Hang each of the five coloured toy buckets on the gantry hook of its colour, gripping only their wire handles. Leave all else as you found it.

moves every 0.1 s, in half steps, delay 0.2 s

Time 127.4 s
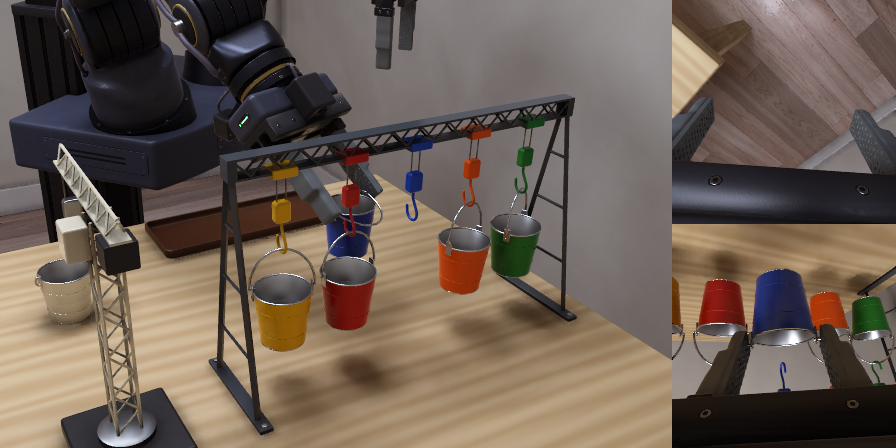C527 R506578414559565452563501578055e425489480 L522572528500600500533500594110e489487595

R510486501479522480500
R510488501477524480500
R511488499475524481500
R509488499474522483500
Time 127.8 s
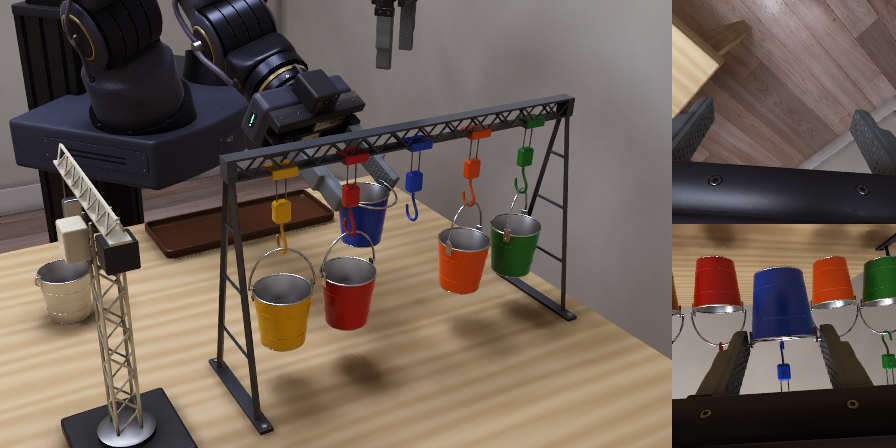C527 R509575414559547434575500567055e433488483 L522572528500600500533500594110e489487594

R509486499475520485500
R504490499486514491500
R500494500495506496500
hold
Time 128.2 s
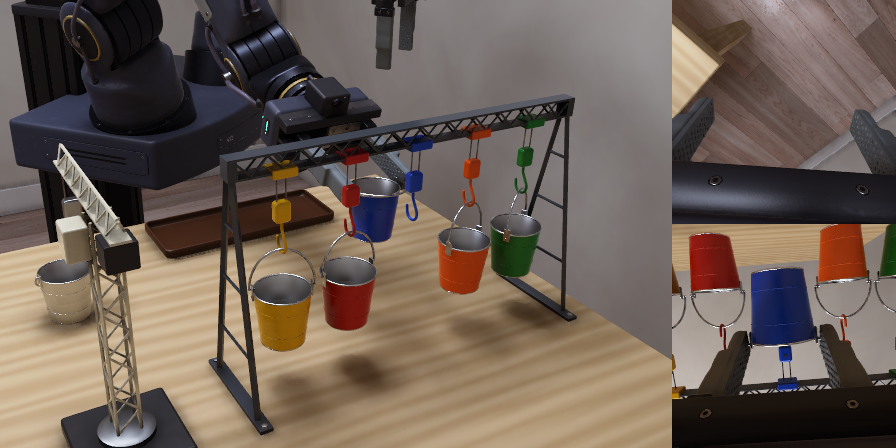C527 R511573413551527418585501553055e443491482 L522572528500600500533500594110e489487595

hold
hold
hold
R501498503
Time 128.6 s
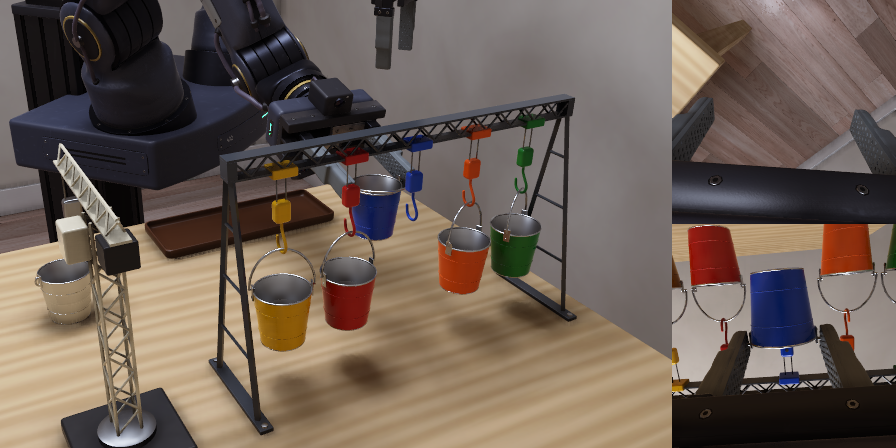C527 R511572413549524416586500551055e445492481 L522572528500600500533500594110e489487595

hold
R501498503
hold
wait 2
R502496494
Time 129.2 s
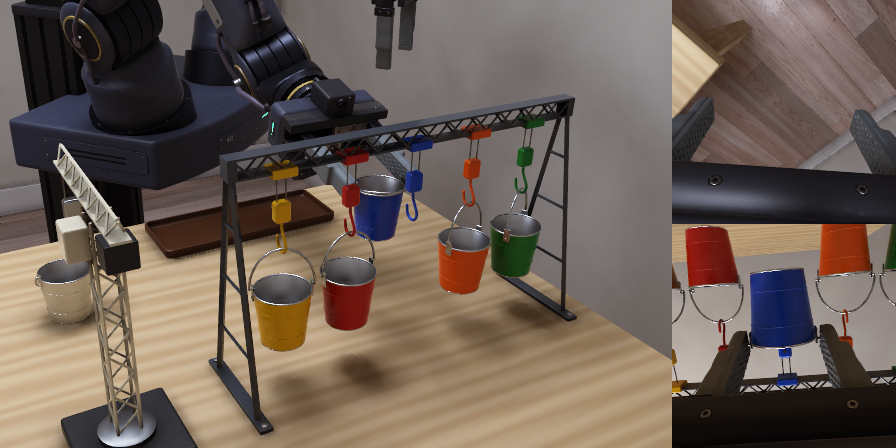C527 R512572413549524417586500551055e445492481 L522572528500600500533500594110e489487595

R505494485
R506496481
R507498485
R505502491
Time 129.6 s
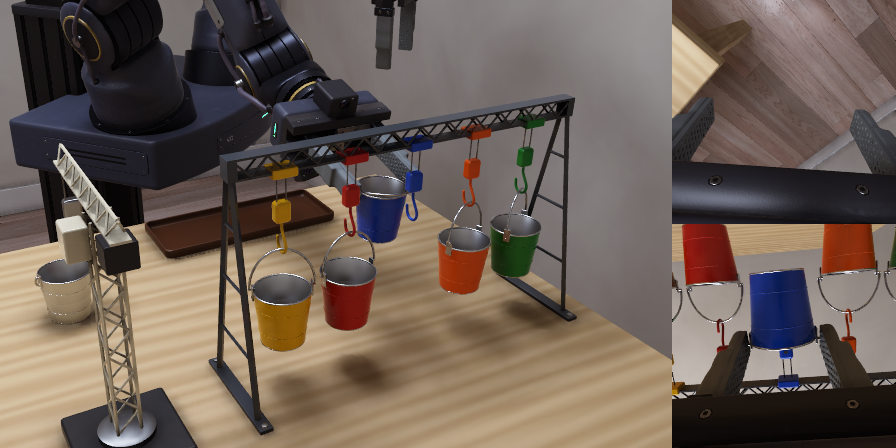C527 R513572411549524416586500551055e445492481 L522572528500600500533500594110e489487595

R504508495
R501514498
R501518498
R501522496509500505500
